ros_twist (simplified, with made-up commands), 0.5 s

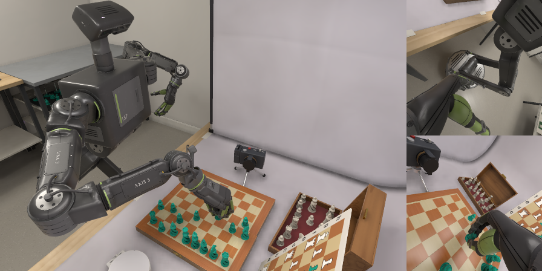R 512 -214 830, 1 0 -100, 98 22 1, 9, tips 15 35 124, 24 59 125, 6 59 125, -10 40 60, -21 40 54. L -16 346 856, -85 -20 -48, -49 63 60, 96, tips 15 12 123, 21 -106 124, 4 -106 125, -13 -107 122, -28 -104 102. Base. Camera 659 -722 1453, -30 78 -55, 94 34 -1

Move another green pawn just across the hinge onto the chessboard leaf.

right_twist: {linear: {x: 0.022, y: 0.075, z: -0.013}, angular: {x: 0.00, y: 0.00, z: -0.15}}
right_gripper: {position: 0.000}
right_thumb: {thumb_x: 0.000, thumb_y: 0.000, thumb_z: 0.000}
right_index: {index_x: 0.000, index_y: 0.000, index_z: 0.000}
right_middle: {middle_x: 0.000, middle_y: 0.000, middle_z: 0.000}
right_ring: {ring_x: 0.000, ring_y: 0.002, ring_z: -0.002}
right_little: {little_x: -0.002, little_y: 0.002, little_z: -0.004}
left_twist: {linear: {x: 0.000, y: 0.001, z: 0.000}, angular: {x: 0.00, y: 0.00, z: 0.00}}
left_gripper: {position: 0.096}
left_thumb: {thumb_x: 0.000, thumb_y: 0.000, thumb_z: 0.000}
left_index: {index_x: 0.000, index_y: 0.000, index_z: 0.000}
left_middle: {middle_x: 0.000, middle_y: 0.000, middle_z: 0.000}
left_ring: {ring_x: 0.000, ring_y: 0.000, ring_z: 0.000}
left_little: {little_x: 0.000, little_y: 0.000, little_z: 0.000}
cmd_vel: {linear: {x: 0.000, y: 0.000}, angular: {z: 0.000}}
